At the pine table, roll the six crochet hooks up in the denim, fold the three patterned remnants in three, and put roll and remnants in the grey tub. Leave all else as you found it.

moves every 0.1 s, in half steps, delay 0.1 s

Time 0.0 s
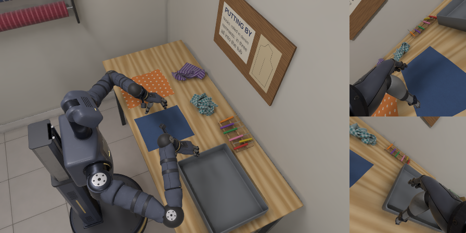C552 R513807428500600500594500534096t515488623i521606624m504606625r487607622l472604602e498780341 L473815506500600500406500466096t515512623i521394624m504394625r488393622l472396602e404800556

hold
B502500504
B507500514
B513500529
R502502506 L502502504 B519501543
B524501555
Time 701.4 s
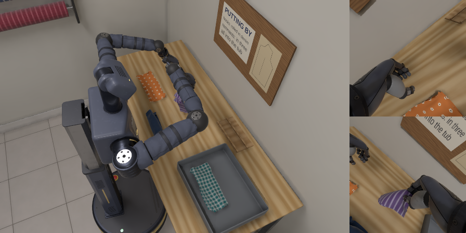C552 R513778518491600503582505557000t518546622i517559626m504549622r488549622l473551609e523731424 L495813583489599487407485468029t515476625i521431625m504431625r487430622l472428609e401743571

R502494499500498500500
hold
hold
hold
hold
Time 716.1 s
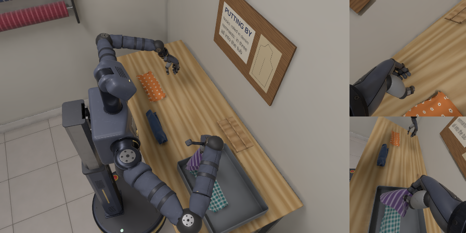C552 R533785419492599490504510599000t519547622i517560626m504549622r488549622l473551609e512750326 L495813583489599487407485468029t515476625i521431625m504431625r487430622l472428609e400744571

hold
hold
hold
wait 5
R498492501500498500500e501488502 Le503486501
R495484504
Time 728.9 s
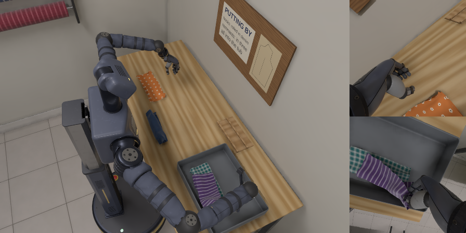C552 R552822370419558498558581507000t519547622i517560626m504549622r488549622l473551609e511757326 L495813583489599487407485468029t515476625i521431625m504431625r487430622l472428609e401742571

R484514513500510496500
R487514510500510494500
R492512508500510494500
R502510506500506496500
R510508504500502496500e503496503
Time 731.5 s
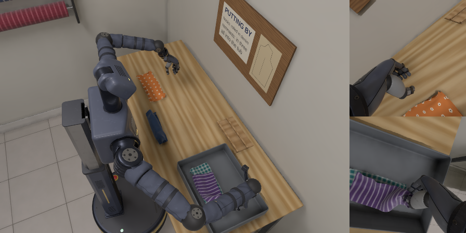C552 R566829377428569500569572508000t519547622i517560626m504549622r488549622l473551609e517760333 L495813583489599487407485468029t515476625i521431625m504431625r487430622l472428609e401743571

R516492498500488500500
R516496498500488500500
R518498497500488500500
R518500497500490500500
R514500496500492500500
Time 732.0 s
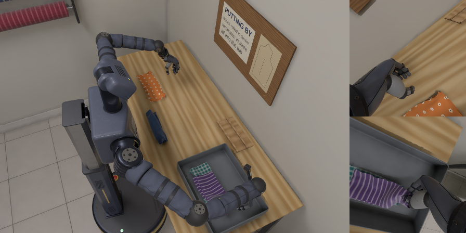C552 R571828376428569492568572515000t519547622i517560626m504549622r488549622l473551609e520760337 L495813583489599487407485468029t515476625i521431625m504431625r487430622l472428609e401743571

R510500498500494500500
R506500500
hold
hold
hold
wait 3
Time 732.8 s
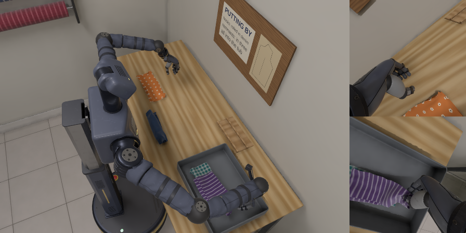C552 R573828375429569490567572517000t519547622i517560626m504549622r488549622l473551609e522760340 L495813583489599487407485468029t515476625i521431625m504431625r487430622l472428609e401743571

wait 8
R498498501500502500500
R497494503499504503500
R498488505499508503500
R499486507500510504500
R496486506500510504500
R496486506500510504500
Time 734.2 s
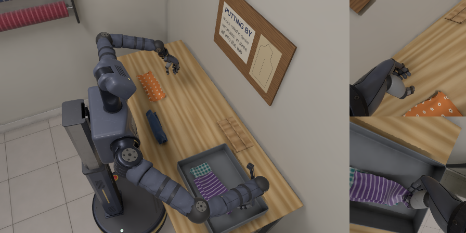C552 R572826377426567494566574513000t519547622i517560626m504549622r488549622l473551609e522760340 L495813583489599487407485468029t515476625i521431625m504431625r487430622l472428609e401743571

R496488506499508503500
R497490503499506503500
hold
hold
hold
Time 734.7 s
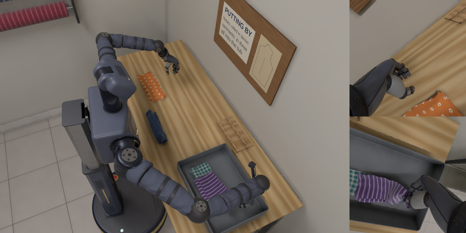C552 R571823378425566498565575509000t519547622i517560626m504549622r488549622l473551609e522759340 L495813583489599487407485468029t515476625i521431625m504431625r487430622l472428609e401743571

hold
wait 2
R494496502
R487492505500502500500
R482488508501504497500
R475488508e489486479
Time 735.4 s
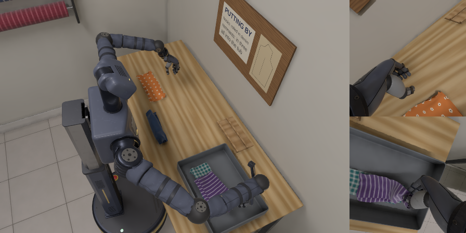C552 R570823378425566498565575508000t519547622i517560626m504549622r488549622l473551609e521759339 L495813583489599487407485468029t515476625i521431625m504431625r487430622l472428609e401743571

R473488507499504498500e486486478
R473490507499504498500
R473492507502504499500
R472496505502504499500
R471498503499504498500
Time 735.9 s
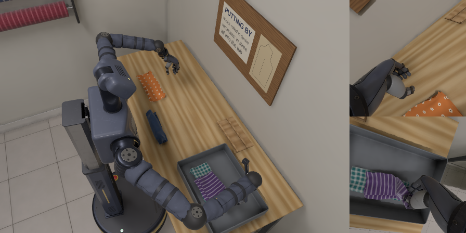C552 R563820381426568501568573506000t519547622i517560626m504549622r488549622l473551609e517756333 L495813583489599487407485468029t515476625i521431625m504431625r487430622l472428609e401742571

R469500504499504498500
R467502503502504499500
R466502501502504499500
R470502500500504500500
R474506500500504500500
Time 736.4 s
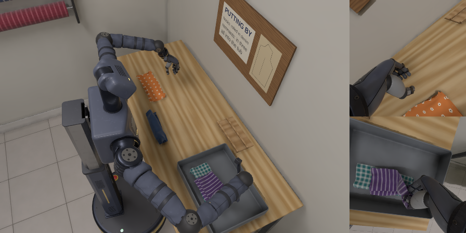C552 R554820382428569504569572504000t519547622i517560626m504549622r488549622l473551609e512756327 L495813583489599487407485468029t515476625i521431625m504431625r487430622l472428609e401743571

R477510501
R482514499500502500500
R489518500
R494516500
R497510499
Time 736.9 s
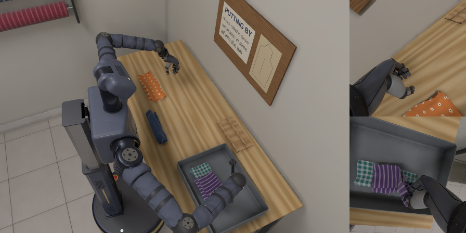C552 R549823382428569506569572502000t519547622i517560626m504549622r488549622l473551609e509757324 L495813583489599487407485468029t515476625i521431625m504431625r487430622l472428609e401742571

hold
hold
R500500500499500498500
hold
hold
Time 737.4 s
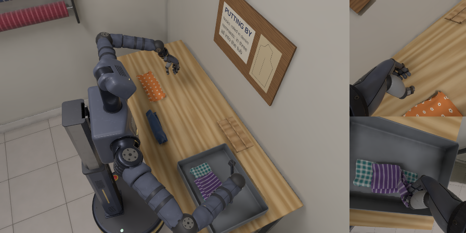C552 R549824382428569505570572502000t519547622i517560626m504549622r488549622l473551609e509757324 L495813583489599487407485468029t515476625i521431625m504431625r487430622l472428609e401742571

hold
hold
hold
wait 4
R502494499
R505488502
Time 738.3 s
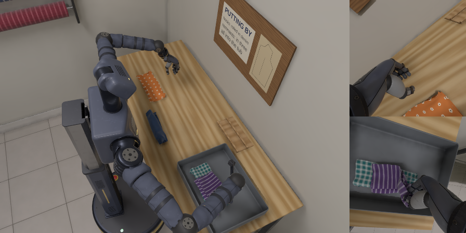C552 R549824382428570505570572502000t519547622i517560626m504549622r488549622l473551609e509757324 L495813583489599487407485468029t515476625i521431625m504431625r487430622l472428609e401742571

R509488505
R513490505500498500500
R518494506500496500500
R523498508500494500500
R525502507
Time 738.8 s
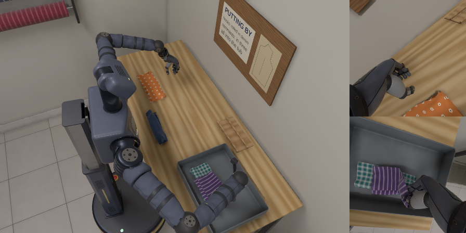C552 R552822383428570504570572503000t519547622i517560626m504549622r488549622l473551609e511757325 L495813583489599487407485468029t515476625i521431625m504431625r487430622l472428609e401742571

R525502507500496500500
R525502507500494500500
R525504507
R524504505500496500500
R524506505500496500500e517498521
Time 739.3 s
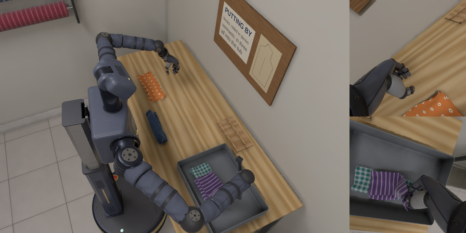C552 R559823385428569501569572506000t519547622i517560626m504549622r488549622l473551609e515758331 L495813583489599487407485468029t515476625i521431625m504431625r487430622l472428609e401742571

R524506505499496498500
R522506506499496498500
R521508504500494500500
R520510502500494500500
R520512500500494500500
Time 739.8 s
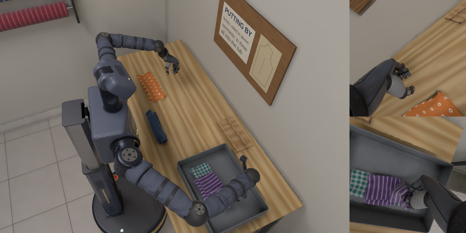C552 R565825386428569498569572510000t519547622i517560626m504549622r488549622l473551609e520758336 L495813583489599487407485468029t515476625i521431625m504431625r487430622l472428609e401742571

R519512499500494500500
R516510498
R512508497499498498500
hold
R500502500500498500500
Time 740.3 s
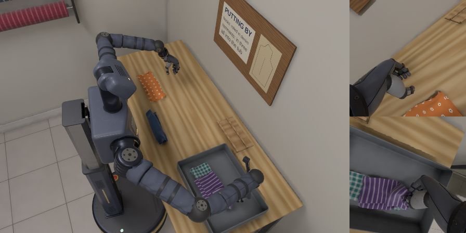C552 R570827385428570495569572512000t519547622i517560626m504549622r488549622l473551609e522760341 L495813583489599487407485468029t515476625i521431625m504431625r487430622l472428609e401742571

R500500500
hold
hold
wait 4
R503502497
R508504494502498499500
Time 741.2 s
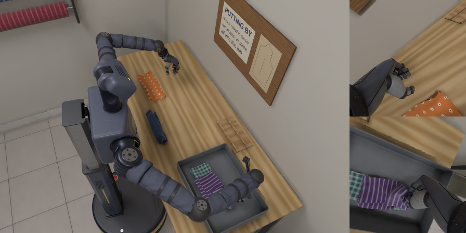C552 R570827385428570494569572513000t519547622i517560626m504549622r488549622l473551609e522760341 L495813583489599487407485468029t515476625i521431625m504431625r487430622l472428609e401742571

R511508491502494499500
R515510489499494498500
R514512488499494498500
R514512486501492497500
R512512486501492497500
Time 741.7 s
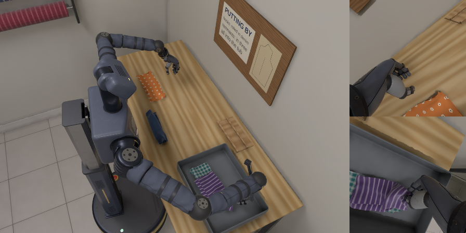C552 R573830382429570491568571516000t519547622i517560626m504549622r488549622l473551609e523761343 L495813583489599487407485468029t515476625i521431625m504431625r487430622l472428609e401742571

R512512486500492496500
R511514485500492496500
R508514484501492497500
R506516484501492497500
R506516484500492496500
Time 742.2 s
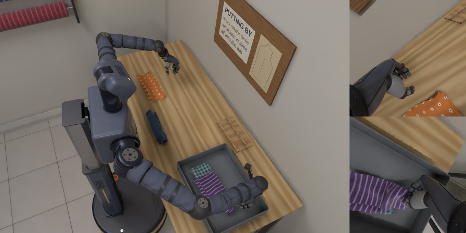C552 R576834378432572486569569522000t519547622i517560626m504549622r488549622l473551609e523763344 L495813583489599487407485468029t515476625i521431625m504431625r487430622l472428609e401742571

R503516486500492496500
R500516485503492497500
R497514488503492497500
R499510492501494497500
hold
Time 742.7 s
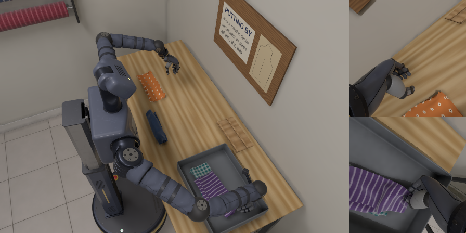C552 R577838374436575482569566529000t519547622i517560626m504549622r488549622l473551609e522764342 L495813583489599487407485468029t515476625i521431625m504431625r487430622l472428609e401742571

hold
R498500501
hold
hold
hold
R498492501501498497500 L506496489498502501500t500504500i500496500m500496500r500496500l500496500
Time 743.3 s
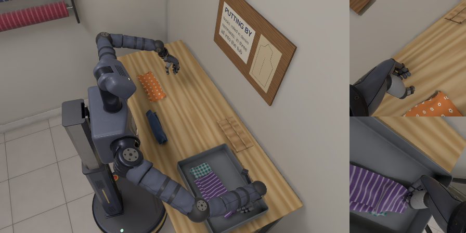C552 R577838374436575482569566529000t519547622i517560626m504549622r488549622l473551609e522764342 L495813583489599487407485468029t515476625i521431625m504431625r487430622l472428609e401742571

R495482504502494495500 L512490476492504501500t500510500i500490500m500490500r500490500l500490500
R490472508504492494500 L516486461487508501500l500492500
R487466510506490493500e489478474 L520482450486510502500m500494500l500495500
R485462511505488491500 L524482444484510502500l500498500
R486462512505488491500 L525482446482510503500
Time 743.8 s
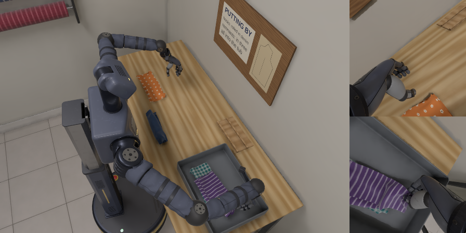C552 R575833376441578481571562535000t519547622i517560626m504549622r488549622l473551609e520761337 L499810575487597480405482474048t515485625i521421625m504421625r487421622l472419609e403744572

R485462515505490491500 L525484446482510503500
R484464513505490491500 L523486447484510502500
R482466514505488491500 L524488444484510502500
R480466515505486491500 L524490444484508502500
R481464517506484493500 L524490444484508502500
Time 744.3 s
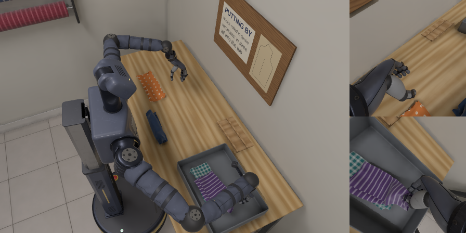C552 R571823379450584478571554545000t519547622i517560626m504549622r488549622l473551609e516757331 L505806559481592467404476486050t515485625i521421625m504421625r487420622l472418609e411747574

R479466517507482495500 L524490444484510502500
R475468519507480495500 L524490444484510502500
R474468522507480495500 L524492444486508504500
R474468522507480495500 L524492444486508502500
R472468522507480495500 L526492443484508502500
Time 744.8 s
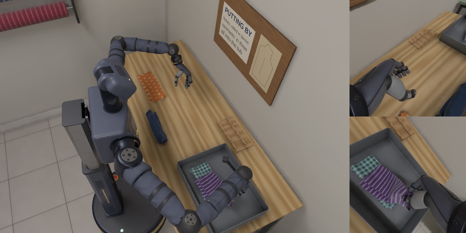C552 R565814384460588475565546560000t519547622i517560626m504549622r488549622l473551609e512755326 L512803544476586456404472498050t515485625i521421625m504421625r487420622l472418609e420751575

R472468522508480494500 L526494443484508502500
R472468522508480494500 L525494442486508502500e540510498
R472470521507480495500 L524494442486508502500e544506497
R474470520507480495500 L524494444486510502500e543512495
R476468521507480495500 L524498444486510502500
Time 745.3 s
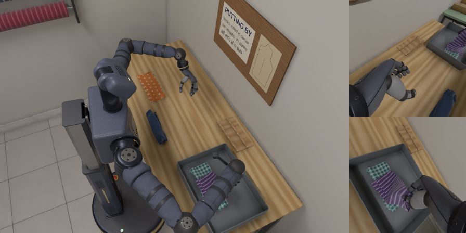C552 R557805391471592474554538575000t519547622i517560626m504549622r488549622l473551609e509752323 L519801526469578445405470511050t515485625i521421625m504421625r487420622l472418609e434755574

R476468521507480495500 L524500442486508502500
R475470519507480497500 L526498443486506502500
R477470518507480497500 L525498442486508504500
R478470516508480499500 L525498442486508504500
R478472516508480499500 L524498442486508502500
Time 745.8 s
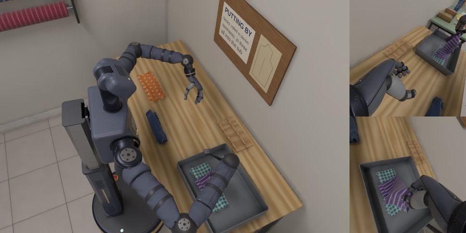C552 R552798396479595476541531586000t520547622i517560626m504549622r488549622l473551609e508751322 L525800512463570439407470522050t515485625i521421625m504421625r487420622l472418609e444760572

R479472517508480499500 L524500442487508501500
R477472518508480499500 L524500442487506501500
R479470517507480497500 L525498442486506502500e545516479
R481470517507480497500 L526500443486508502500e546516476
R481470517508480499500 L525500442487508501500e546518474
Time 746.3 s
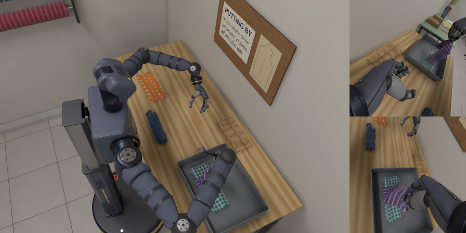C552 R546790400486597479525524594000t520548621i516560626m504549622r488549622l473551609e508749322 L531799496457561433410472532050t515485625i521421625m504421625r487420622l472418609e456765567

R484470518506480500500e506488504 L525500442488508503500e544522471
R484468520506478500500 L525500442488506503500e543520469
R487466521508478499500 L524502442487506501500e541516470
R488468522507478501500 L524504442487506501500
R488466522507478501500 L525500442490506502500
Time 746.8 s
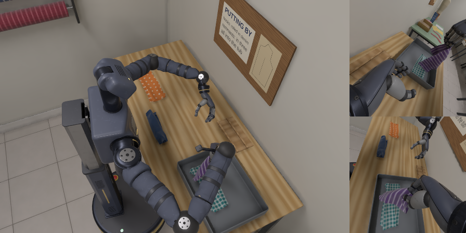C552 R542781406492598484504516599000t520548621i516560626m504548622r488549622l473551609e510747324 L539800478450551430413475543050t515485625i521421625m504421625r487420622l472418609e471771557

R489464520507476501500 L525500442490506502500
R490464522507476501500 L524502442489506500500
R490464522507476501500 L524504442489506500500
R488462522507476501500 L524502442490504502500
R490462522507476501500 L525502442490504502500
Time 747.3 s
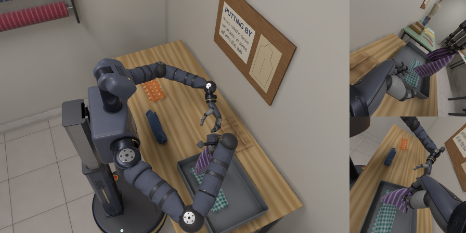C552 R539772412493599488483511598000t520548621i516560626m504548622r488549622l473551609e515746328 L545800464446544428416478550050t515485625i521421625m504421625r487420622l472418609e479776547

R490464522507478501500 L524502442490506502500
R492468518505482502500 L519502453492504501500e529506460
R495476513503486501500 L512502467494502500500
R497488508 L506500484
hold
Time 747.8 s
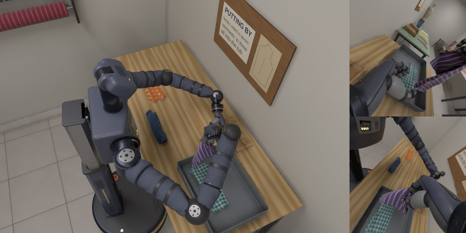C552 R537763417494600492465505594000t520548621i516560626m504548622r488549622l473551609e519744334 L550800450442537427419481555050t515485625i521421625m504421625r487420622l472418609e488779536

R498500501 L500500500500500500500
hold
hold
hold
hold
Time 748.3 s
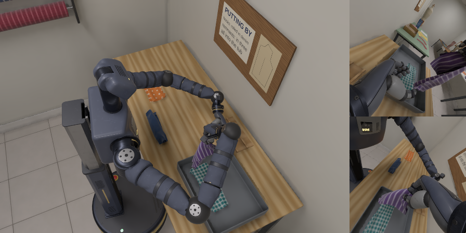C552 R537763417494600492465505593000t520548621i516560626m504548622r488549622l473551609e520744335 L550800450442536427419481555050t515485625i521421625m504421625r487420622l472418609e488779535

hold
hold
hold
hold
hold
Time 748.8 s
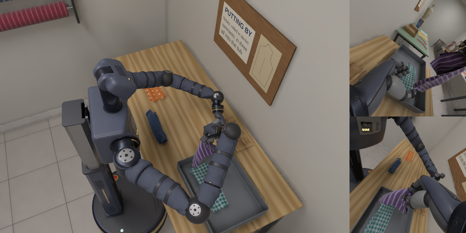C552 R537763417494600492465505593000t520548621i516560626m504548622r488549622l473551609e520744335 L550800450442536427419481555050t515485625i521421625m504421625r487420622l472418609e488779535

hold
hold
hold
hold
hold
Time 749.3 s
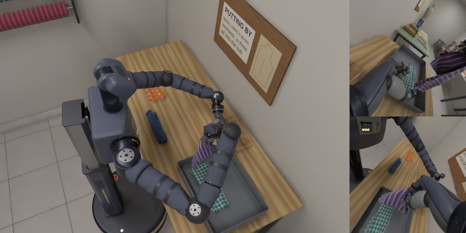C552 R537763417494600492465505593000t520548621i516560626m504548622r488549622l473551609e520744335 L550800450442536427419481555050t515485625i521421625m504421625r487420622l472418609e488779535

hold
hold
hold
hold
hold
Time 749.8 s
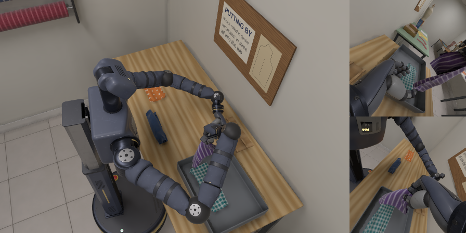C552 R537763417494600492465505593000t520548621i516560626m504548622r488549622l473551609e520744335 L550800450442536427419481555050t515485625i521421625m504421625r487420622l472418609e488779535

hold
L495502493t500496500i500501500m500501500r500502500l500502500
L488508488t500492499i500504500m500502500
L481514480t500497500i500501500m500501500
L478516472t500502500m500501500
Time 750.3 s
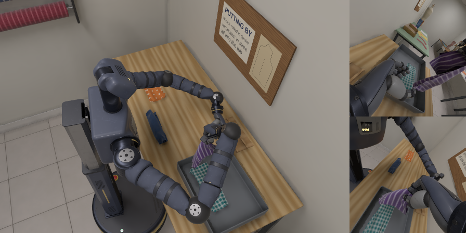C552 R537763417494600492465505593000t520548621i516560626m504548622r488549622l473551609e520744335 L549801448442536427419481555045t515482624i521422625m504422625r487422622l472420609e488780535

L476516469i500499500
L474516470
L475518471
L475518471
L477516471
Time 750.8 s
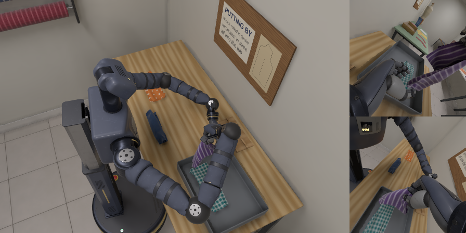C552 R537763417494600492465505593000t520548621i516560626m504548622r488549622l473551609e520744335 L543805441442536427419481555046t515483624i521422625m504422625r487422622l472420609e485783535

L475516471
L479514476e497504499
L487510484
L494504492
hold
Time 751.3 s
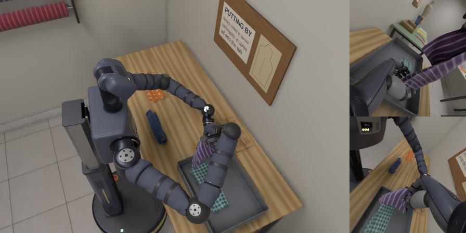C552 R537763417494600492465505593000t520548621i516560626m504548622r488549622l473551609e520744335 L537809434442536427419481555046t515484624i521422625m504422625r487422622l472420609e485786534

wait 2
L500500500t500497500i500501500m500501500r500503500l500503500
L499500498t501489499i500505500m500503500r500506500l500506500
L499502498t500495500m500505500
L501502497t500496500i500505500m500505500r500505500l500505500
L501502497t499498500i500505500m500505500r500504500l500504500
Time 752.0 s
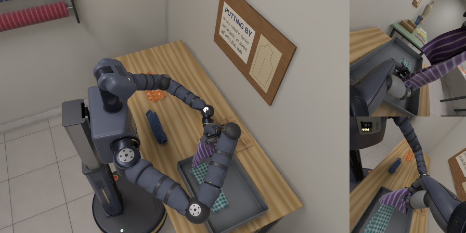C552 R537763417494600492465505593000t520548621i516560626m504548622r488549622l473551609e520744335 L537810433442536427419481555035t516476624i521426625m504425625r487427622l472425609e485786534

Lt500499500i500501500m500501500
L499500498t500490498i500505499m500503499r500504500l500504500
Lt500498500i500503500m500503500
Lt500498500i500504500m500504500
Lt500502500i500499500m500499500r500503500l501503500
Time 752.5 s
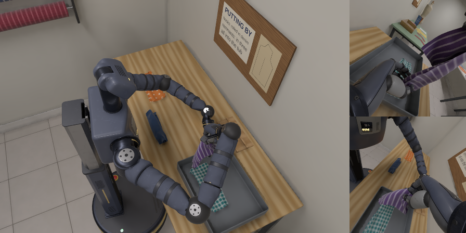C552 R537763417494600492465505593000t520548621i516560626m504548622r488549622l473551609e520744335 L537810432442536427419481555024t515470623i521433625m504431625r487433622l472431609e485786533

Lt501488497i500506498m500502499r500503500
Lt500500501i500501500m500502500r500500499l501500500
Lt500496499i500503500m500502500r500502500l500501500
Lt501488496i500507498m500505499r500503500l500503500
Lt502477491i499513496m500507498r500504500
